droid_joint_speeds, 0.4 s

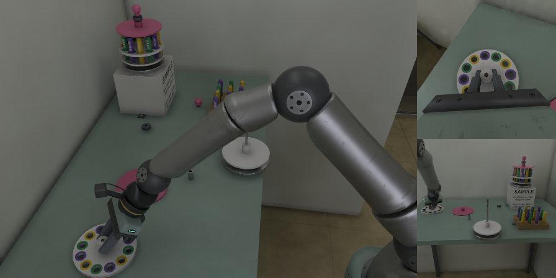R joints 22 43 20 94 39 17 -75, 721 1 27, 56 32 -77, 50 -87 1, 24. Torso joints 464. Base. Camera 378 486 767, 13 -77 -62, -99 -15 -2

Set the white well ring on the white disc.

[-0.01, -0.03, -0.02, 0.00, 0.00, 0.02, 0.03, 0.85, 0.000, 0.000, 0.000, 0.000]
